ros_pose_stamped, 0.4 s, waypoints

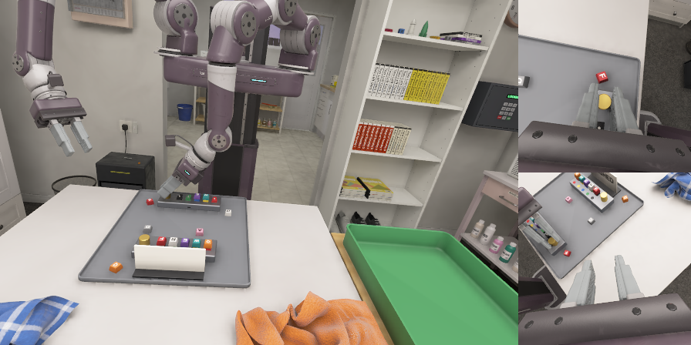R 346 -360 173, 37 54 -76, 82 -57 0, 31. L 293 -169 48, -1 -64 -77, -100 0 1, 21. Base. Camera 1004 2 433, -91 11 -39, 7 99 13
right_pose: {position: {x: 0.3463, y: -0.3603, z: 0.1727}, orientation: {x: -0.830, y: -0.436, z: -0.310, w: 0.161}}
right_gripper: {position: 0.0309}
left_pose: {position: {x: 0.2933, y: -0.1690, z: 0.0485}, orientation: {x: 0.666, y: -0.666, z: 0.236, w: 0.241}}
left_gripper: {position: 0.0207}
base: {forward: 0.0000, left: 0.0000, turn_left: 0.000}

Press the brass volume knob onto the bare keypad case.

right_pose: {position: {x: 0.3481, y: -0.3615, z: 0.1719}, orientation: {x: -0.830, y: -0.436, z: -0.309, w: 0.161}}
left_pose: {position: {x: 0.2938, y: -0.1697, z: 0.0474}, orientation: {x: 0.666, y: -0.667, z: 0.234, w: 0.237}}
left_gripper: {position: 0.0357}
base: {forward: 0.0001, left: -0.0002, turn_left: 0.000}
